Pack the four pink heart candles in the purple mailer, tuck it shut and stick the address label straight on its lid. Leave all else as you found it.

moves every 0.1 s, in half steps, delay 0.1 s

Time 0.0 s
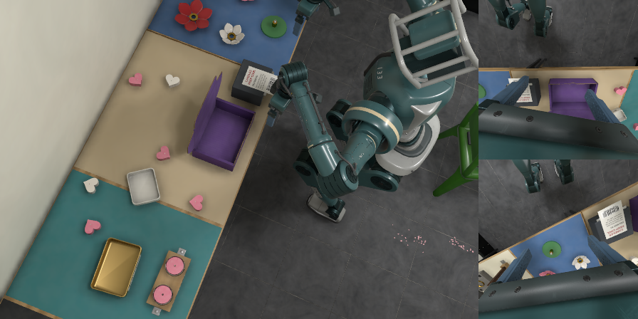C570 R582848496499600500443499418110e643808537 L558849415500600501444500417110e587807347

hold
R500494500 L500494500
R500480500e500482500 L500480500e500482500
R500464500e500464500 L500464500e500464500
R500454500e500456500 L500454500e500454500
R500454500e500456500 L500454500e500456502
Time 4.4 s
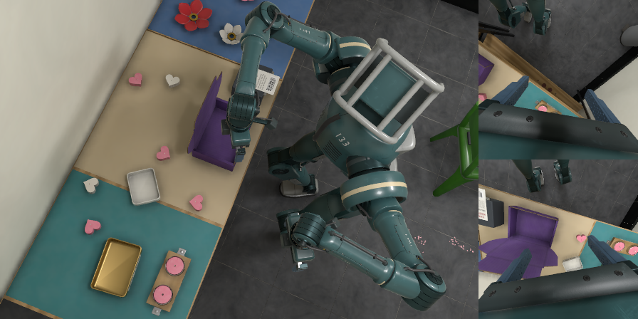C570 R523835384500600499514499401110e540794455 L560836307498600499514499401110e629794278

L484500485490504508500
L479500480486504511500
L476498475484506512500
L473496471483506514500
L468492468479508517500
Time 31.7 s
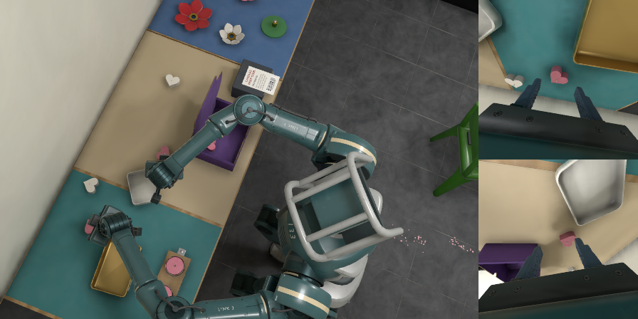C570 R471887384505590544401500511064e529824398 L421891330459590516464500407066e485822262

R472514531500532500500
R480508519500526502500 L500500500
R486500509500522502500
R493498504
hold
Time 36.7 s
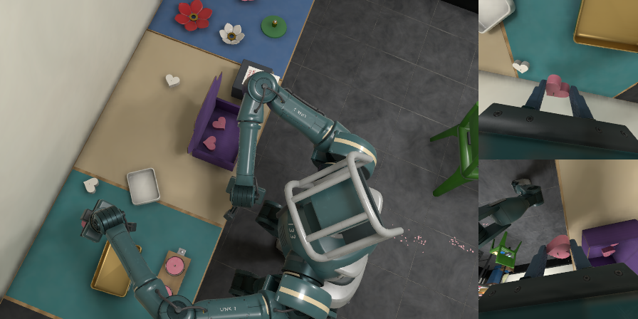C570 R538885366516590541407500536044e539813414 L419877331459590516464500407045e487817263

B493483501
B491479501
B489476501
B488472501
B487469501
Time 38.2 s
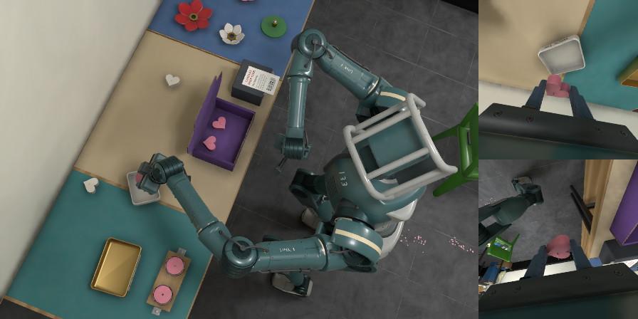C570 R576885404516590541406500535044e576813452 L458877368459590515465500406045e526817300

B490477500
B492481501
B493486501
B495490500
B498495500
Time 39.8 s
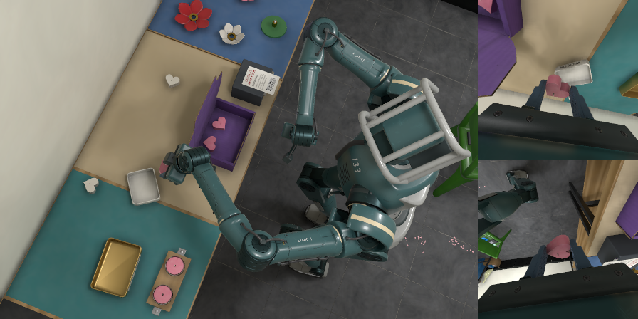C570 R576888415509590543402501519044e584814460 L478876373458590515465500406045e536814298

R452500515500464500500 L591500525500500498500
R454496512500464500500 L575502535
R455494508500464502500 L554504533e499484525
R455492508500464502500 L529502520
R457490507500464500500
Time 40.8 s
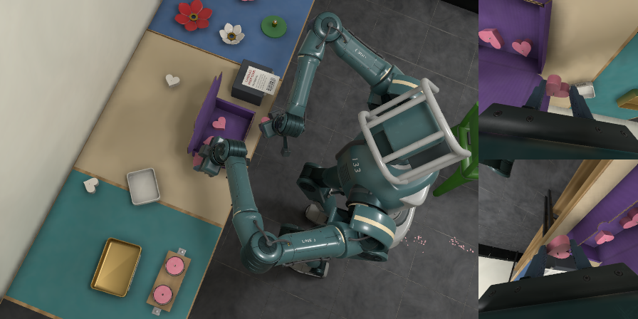C570 R551884419479590538412500452044e587813466 L498876380459590515465500406045e537810300

R461492500500464500500
R464492502500464502500
R466492501500464502500
R467496501500464500500 L500500502
R467498499500464500500
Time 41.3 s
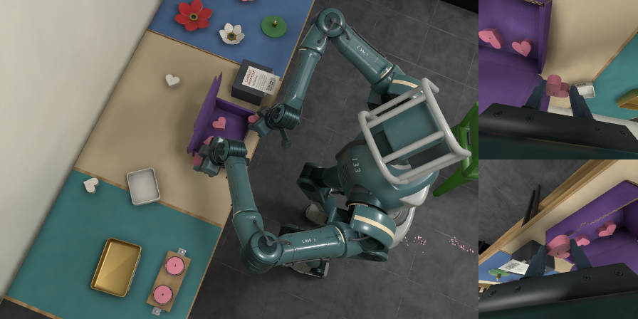C570 R541882420467590529433500425044e590813469 L498876380459590515465500406045e537810300

R469500499500464500500
R473502498500464500500
R475504499500468500500
R482504500498476500500
R489502498498486500500
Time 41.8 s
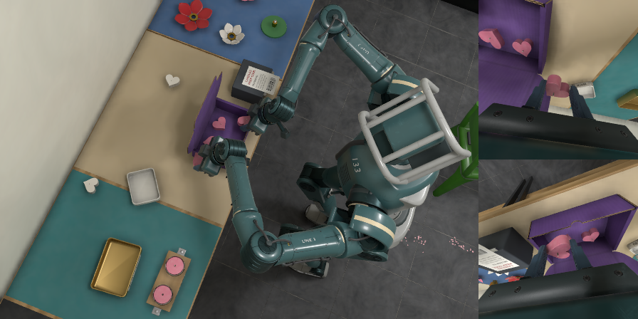C570 R534882420460590518460500408044e592815473 L498876380459590515465500406045e537810300

hold
hold
hold
R495520503e495502495
R487540505
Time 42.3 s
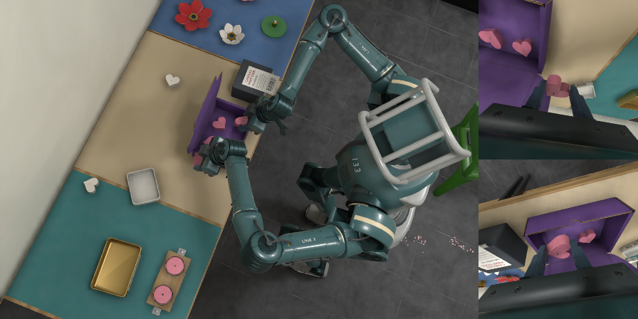C570 R532884420459590516464500407044e592815473 L498876380459590515465500406045e537810300

R481550506
R481554506500502500500
R485548505
R490540502
R492536502
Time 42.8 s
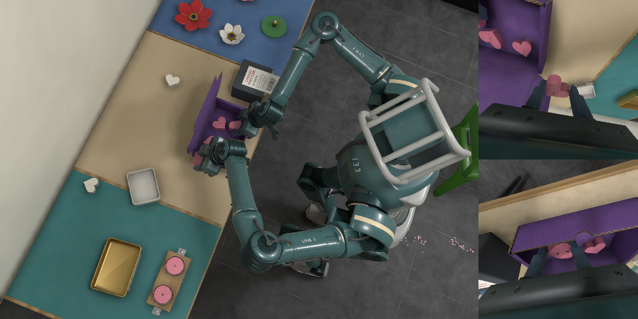C570 R528897421459590516463500407044e588823471 L498876380459590515465500406045e537810300

R494534501500500500515
R497520503
hold
R500500500
hold
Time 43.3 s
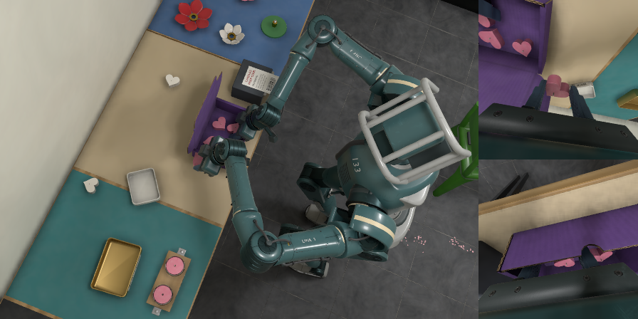C570 R527902422459590516463500407059e588826471 L498876380459590515465500406045e537810300

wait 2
R506474499
R511446495
R517422494
R522416497500502498497
R517428513497512497500
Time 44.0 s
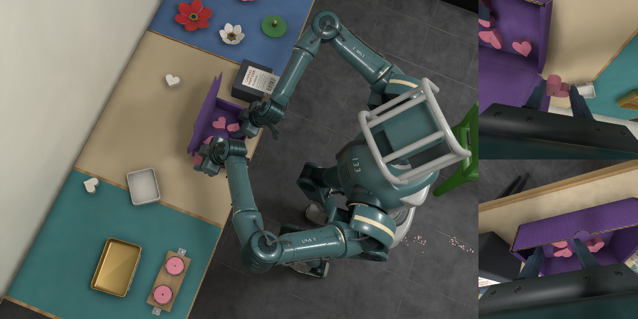C570 R530889421459590516463500407059e591817473 L498876380459590515465500406045e537810300

R508450527493524497497 L502502502
R500466539491532496500 L522508516
R497474544490536494497 L547516535
R496476546491536496500 L566522551
R496476546489534496497 L578528559500502500500
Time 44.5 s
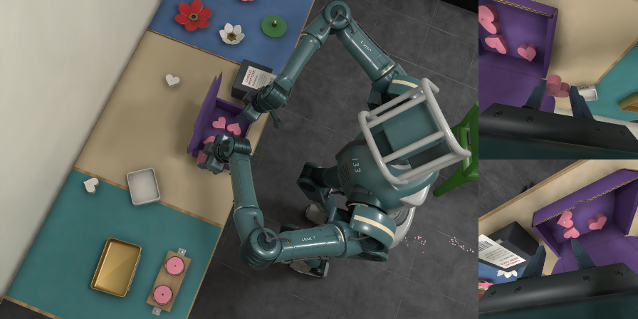C570 R531877429467593519440495420050e596814477 L504878385459590515465500406045e536809306

R496476546489534496500 L583530562
R496478546491536496497 L579532561
R495478544491536496500e511490506 L547550545
R497476544490534494497 L508568527500500498500e493528542
R495476544490534494500 L487570513
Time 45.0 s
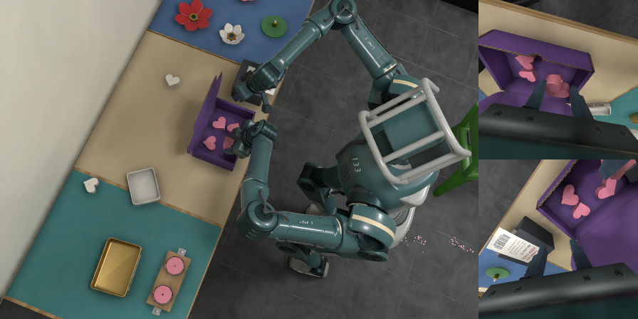C570 R530871442477596519417491445041e600812480 L522889400459590515464500407045e534813323

R495476544491534496497 L485560507
R497476544491536496500 L489552505
R497476542489536496497 L491544504500500500515
R495476542489534496500 L495526503
R495478544491534496497
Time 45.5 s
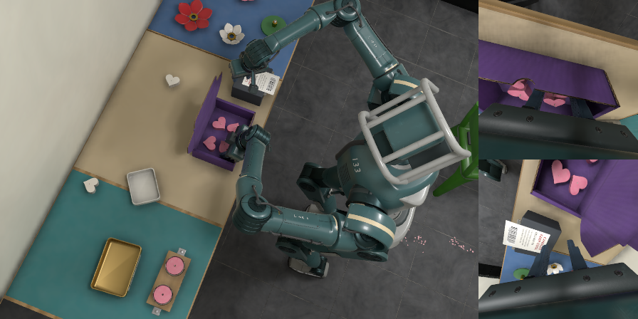C570 R529864454487598514403491476035e602812481 L518904402459590515464500407050e532820327

R495478544491534496500
R495476542491534496500
R495476542491536496500
R495476542490536494500
R495476542490534494500
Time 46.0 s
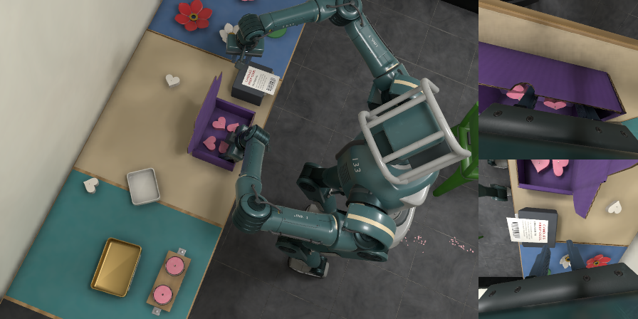C570 R528857465495600508401494510032e602811481 L518904402459590515464500407060e532820327

R494478540491534496500
R496480536491530498500
R496484529493524497500
R497490515
R499498504
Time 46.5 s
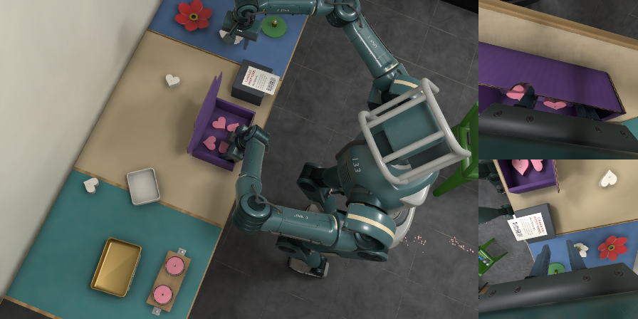C570 R527852475500600500407500536032e600811480 L518904402459590515464500407060e532820327

R498500500500500500500
hold
hold
hold
hold
R490500484 L503476495
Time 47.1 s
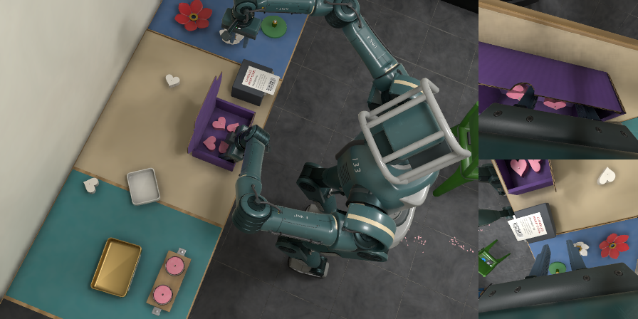C570 R527852475500600500407500536032e600811480 L518904402459590515464500407060e532820327

R478500466 L510448492
R468500446 L518422490
R461500435 L518410488500500500497
R456500432e457494446 L498406482502490498500
R457500434 L478410476503478493500
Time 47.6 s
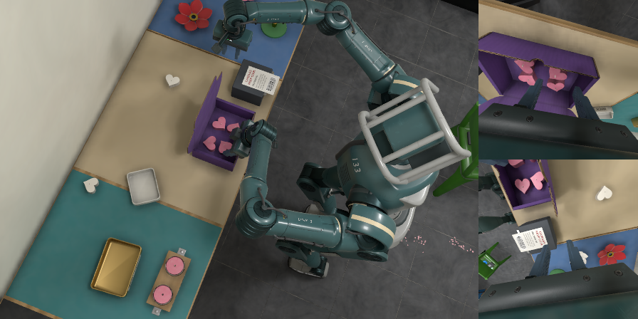C570 R518852461500600500407500536032e591810469 L521883399459590515467501406057e535809320

R465500442 L468424476504470491497
R475502458 L469438478506466489500
R487500478 L475450481506464489497e510478488
R496500493 L480456482504464489500
L480462484504466489497
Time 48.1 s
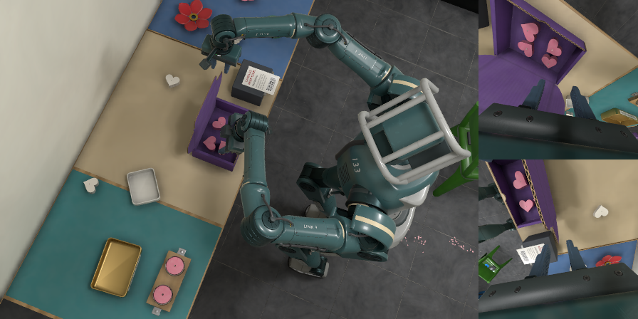C570 R512852451500600500407500536032e585811461 L514867393465593507499507400051e538803315

L480466484504466489500
L482470485504464489497
L483474487504464491500
L481476490504466491497
L481478490504466489500
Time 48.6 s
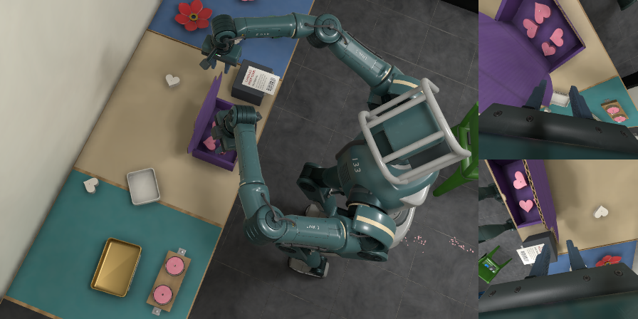C570 R512852451500600500407500536032e585811461 L509859389473596500532509406042e539801315

L482482492506464489497
L481486496506464489500
L477488497504466489497
L475490497504466491500
L473492498504466491500
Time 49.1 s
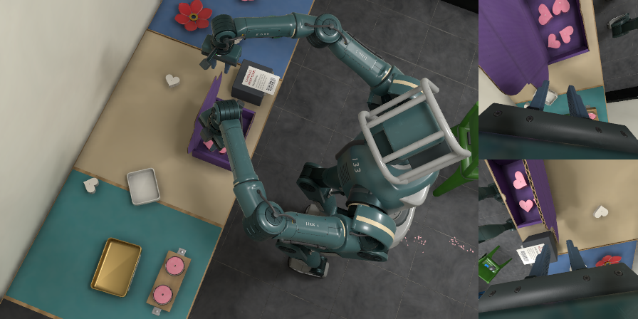C570 R512852451500600500407500536032e585811461 L503854387484599498563508423036e538802318

L471494500504466489500
L468496503504466489500
L466500503506466490500
L462502506506464490500
L462502506504466489500
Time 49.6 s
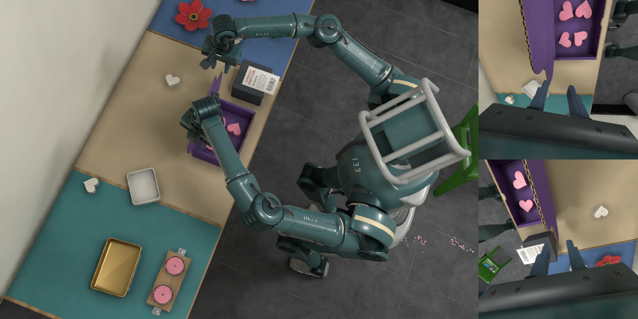C570 R512852451500600500407500536032e585811461 L494854388494600499585504448036e537805325

L465504508504470491500
L471502506503476493500
R500500500 L484502503502486498500
hold
L500500500500500500500
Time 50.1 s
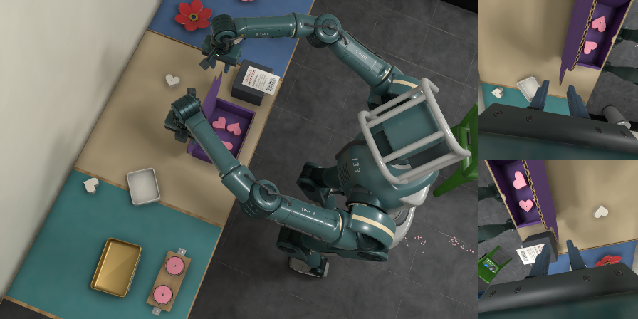C570 R512852451500600500407500536032e585811461 L488854389500600500593500464036e537809332

hold
L500500500
R500502500500500500497 L500504500500500500495
R500516498 L502516498
R500532498500500498500 L503530497500500498496
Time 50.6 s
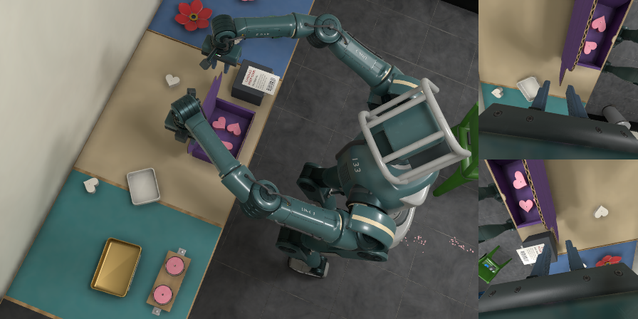C570 R512853451500600500407500536029e585811461 L488856389500600500593500464031e537809332

R500540498 L504538499
R500538498500500500497 L502538502
R502536498 L502534502e497506495
R500530498 L500532502
R500518498 L500518502
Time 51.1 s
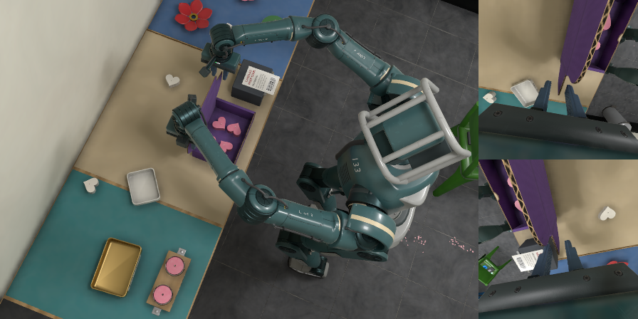C570 R512863451501600500407501536026e585815464 L489865389501600500593499464028e535812330

L500506500500500500497
R500500500
R500500500500500500474 L500498500500500500475
L500500500
hold
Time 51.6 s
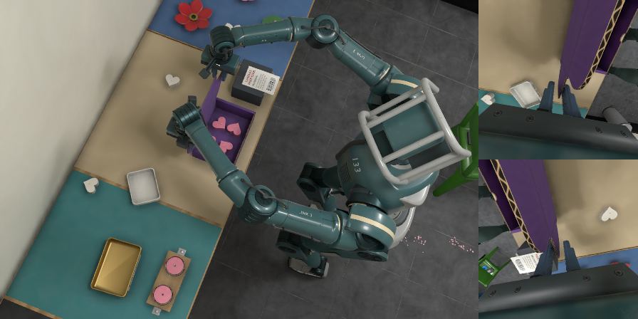C570 R512864451501600500407501536012e585816464 L489866389501600500593499464008e535812330

R500500500
hold
hold
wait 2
R504500499500510502500 L504502499500488502500
R507500496501522504500 L508502498501478504500
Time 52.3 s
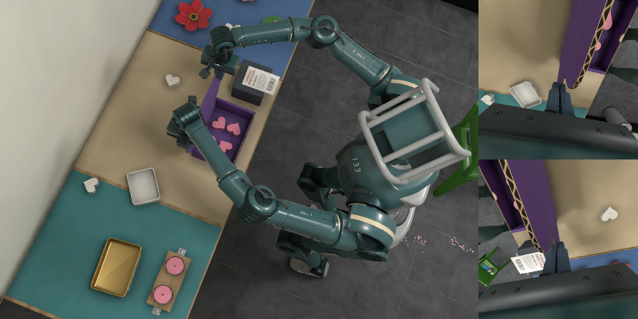C570 R512864450501600500407501537002e585816464 L489866389501600500594499465002e535812330

R511502495501530504500 L512502497501470504500
R511502494501534504500 L514502497502466502500
R513502493501536504500 L514502499502464502500
R512502491501538504500 L516502499502464502500
R510502492499538504500 L516502499502462502500
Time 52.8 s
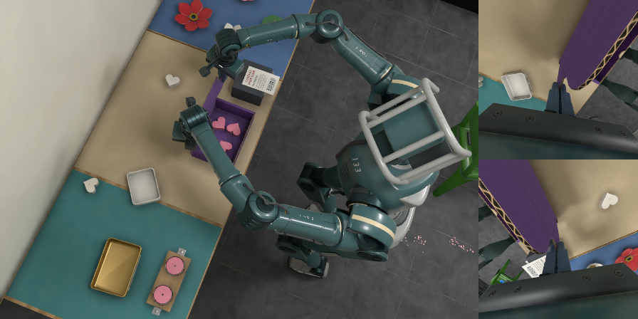C570 R516864449497600501423497563002e589814469 L493866389497600501600503494002e535809324

R510502492499536504500 L516502500502462502500
R510502490499536506500 L515502501504464501500
R510502490499536506500 L515502501504464501500
R508502490499536506500e509486504 L515502503504462501500
R508502488499538506500 L513504503504462501500e507486494
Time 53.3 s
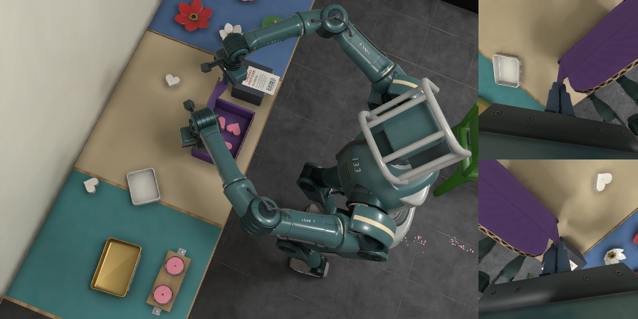C570 R519865446493600503448494586002e592811471 L497867388492600503596507529002e536806320

R508502488499538506500 L513504503504464501500
R506504489499536506500 L513504503504464499500
R504502489499536506500 L513504505506464499500
R504504489497536507500 L513504505506464499500
R503504487497536507500 L511504506506464501500
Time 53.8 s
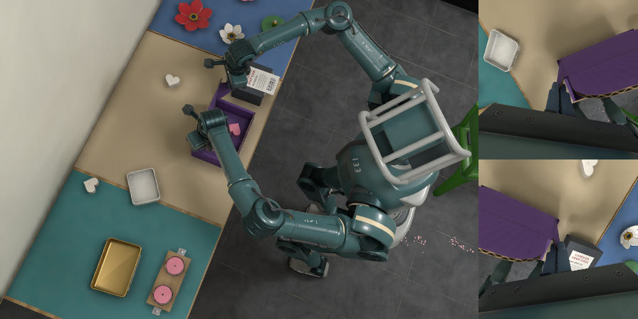C570 R521865443490599504481494598002e594809472 L500867390488599504580507560002e538803319

R503504487497536507500 L511504506506464501500
R501504487497536507500 L511504506506464499500
R501504487497536507500 L510504508508462498500
R501504487497536507500 L510504508508462498500
R502504489497536507500 L510504506508464498500
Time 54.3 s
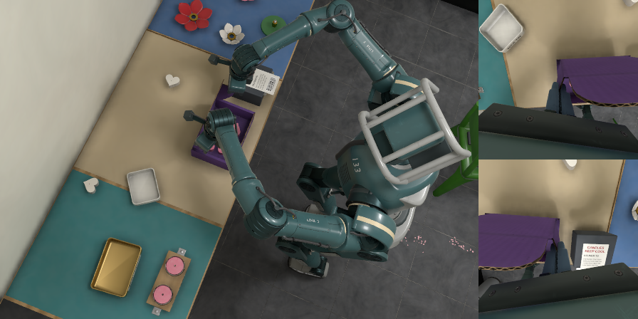C570 R522866440486599505515497599002e595807472 L503868391484599505555504584002e539800319

R500504490497536507500 L510504506508464498500
R502506489498534509500 L511506504508466500500e508486500
R510512492504522520500 L516512499511478512500e512476487
R519518492510510528500 L521518493513490524500
R523522493514504534500 L524522489514498528500
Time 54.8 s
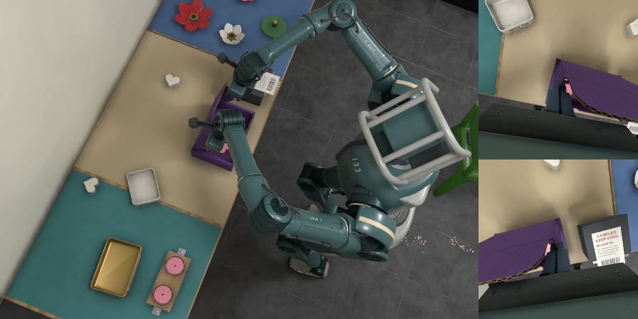C570 R523867436475596509540502591002e598804474 L507869393473596509531500595002e542795317

R523524493514502534500e525480511 L524526489513500530500e511486477
R523526493513500532500e517482504 L524528487513500530500e502500481
R523526493513500532500 L524530487512500528500e493514485
R521528495513502532500 L522532489512498528500e484528491
R518530496514502534500 L518534490513498530500e475542497
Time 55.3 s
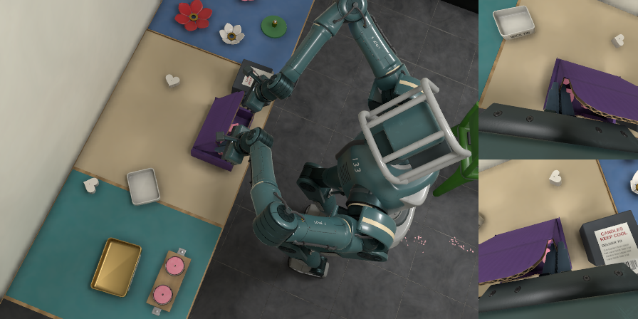C570 R530874434446582521540503592002e602801476 L513876390445581521532498595002e542795313

R516532497514502534500 L516536490511500530500e470550504
R514532497511500532500 L514536491510500528500
R510528498510500528500 L511532494511498524500
R508522498507502523500 L507526494508498519500
R504512499503502514500 L503516495504500509500
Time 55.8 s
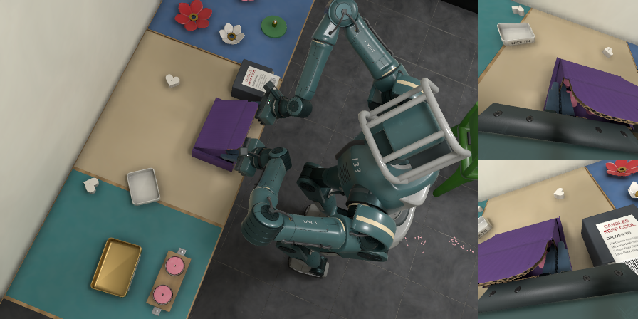C570 R533882432425559529539504592002e596808474 L517883389424558529533496594002e536806318

hold
hold
L500500500500500500500
hold
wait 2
L500500500500500500514
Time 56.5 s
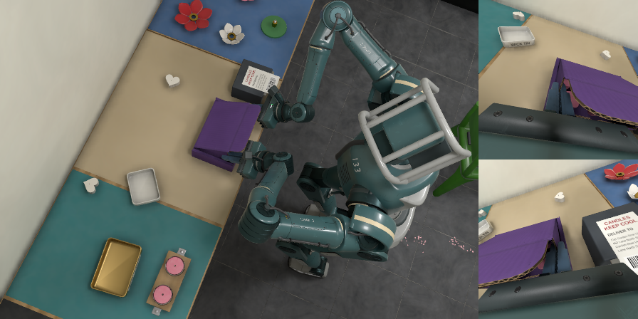C570 R534883432423556530539504592002e595809474 L517884389422555530533496594002e536807318

hold
hold
hold
L502498500
L515490493500500498500
L532478485499500496503
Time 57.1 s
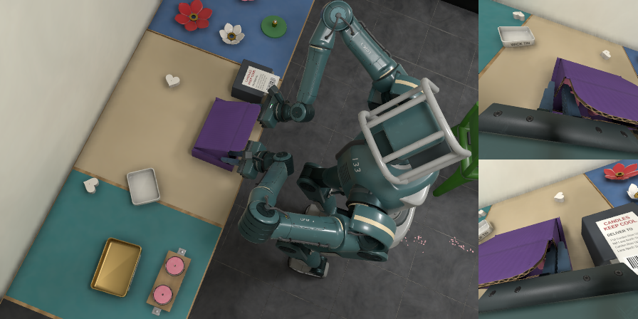C570 R534883432423556531540504592002e595809474 L518884389422555530533496594016e536807318

L535472472505502493500e512476461
L528472459509504486503
L516478451514506479500e517506380
L504482452519506473500e520538350
L499488467520506469500e526552365
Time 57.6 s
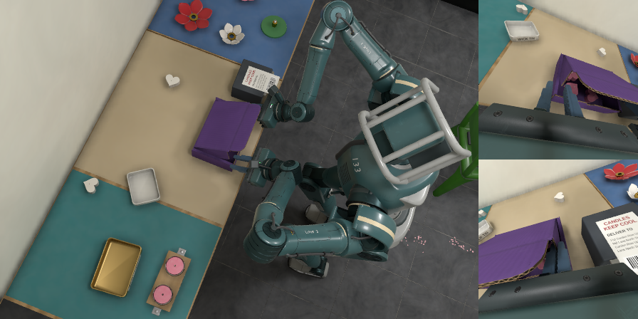C570 R534883432423556531540504592002e595809474 L524877379431562537535484592022e540807293

L499494488520508469500
L500498500520508471500
L500498502520506471503
L500498502520506469500e522526452
L500496502520506469500
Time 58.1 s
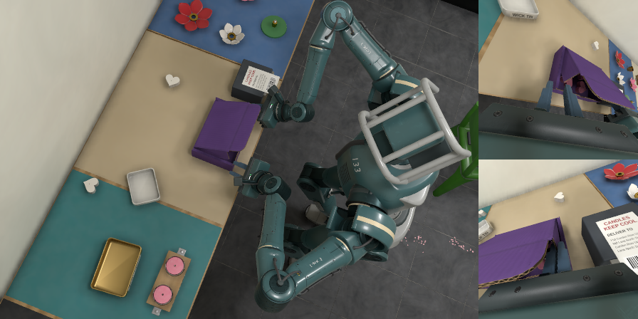C570 R534883432423556531540504592002e595809474 L525876376453571553532457585025e547816274

L500496502520506469500
L500494502520506469500
L500494502520508471500
L500496502520508471500
L498496502520506469500
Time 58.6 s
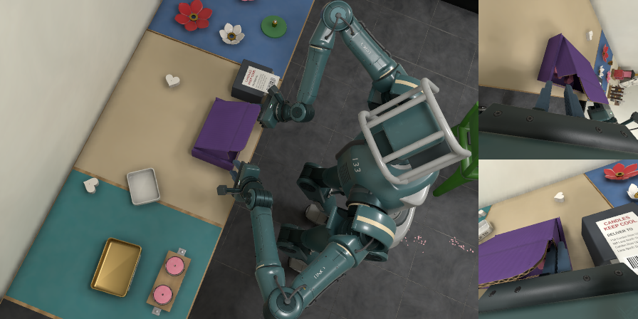C570 R534883432423556531540504592002e595809474 L525875376478569569521434572025e552820266

L498494502520506469500
L498494502520506469500
L498492500520506469503
L498492500520506471500
L498492502520508471500
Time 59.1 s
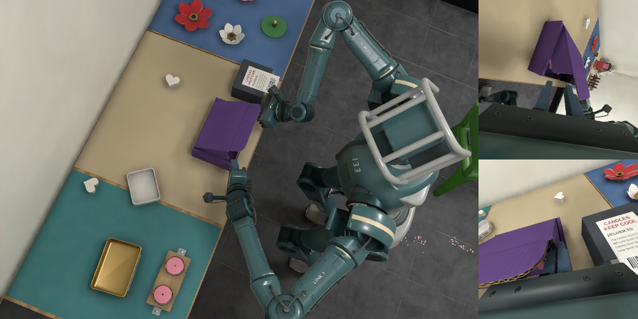C570 R534883432423556531540504592002e595809474 L524874377501558582502418558028e553829264

L498492502520508469500
L498492502522508469500
L498490502522506469500
L498490502520506469500
L498490502520508471500
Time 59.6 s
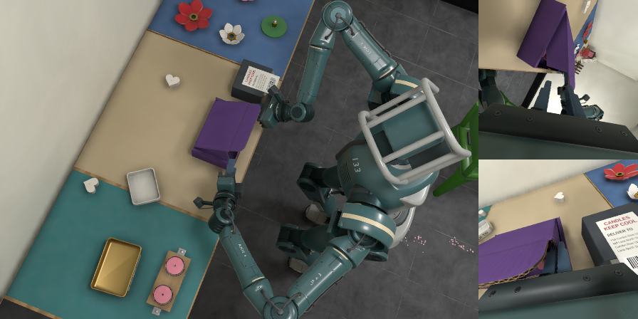C570 R534883432423556531540504592002e595809474 L524871377521537591480411541028e551837265

L498492502520508471500
L500492502520506469500
L500490502520506469503
L498490502520506469500
L499492504518506471500
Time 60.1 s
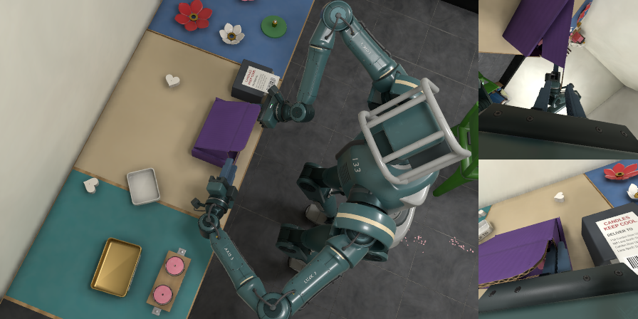C570 R534883432423556531540504592002e595809474 L524869378534511594457414526031e548844268

L505494521512504481497
L512496545505502493495
L518498555e480502529
L520500553500500500500e481498527
L514500534e488502519
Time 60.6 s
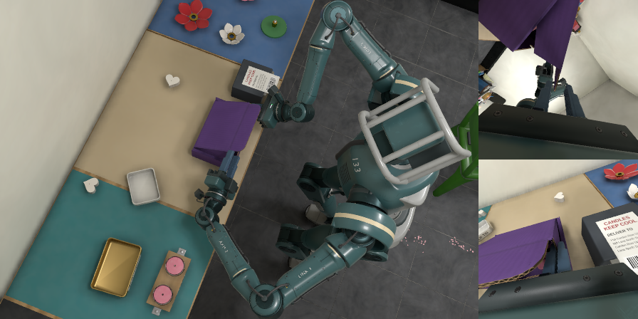C570 R534883432423556531540504592002e595809474 L526867388537500593447417521026e544847275

hold
hold
L500500500500500500474
hold
hold
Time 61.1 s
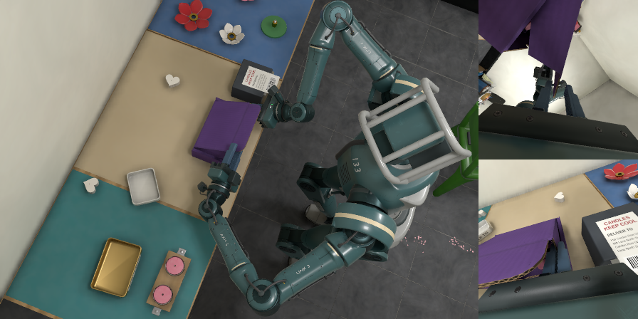C570 R534883432423556531540504592002e595809474 L528867391537500593447417521018e543847276

hold
L500500500
hold
hold
hold
R500500500500500502514
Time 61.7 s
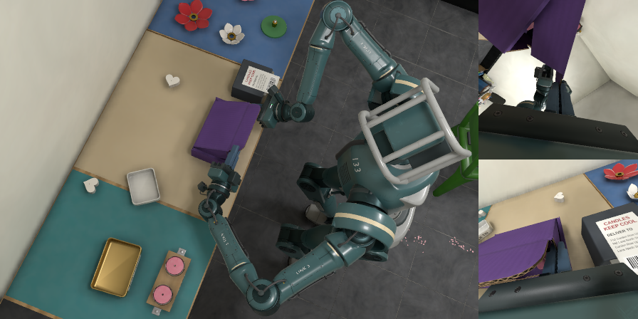C570 R534883432423556531540504592002e595809474 L528868390537501593448418521002e543847276

hold
hold
hold
R507496496
R524484489
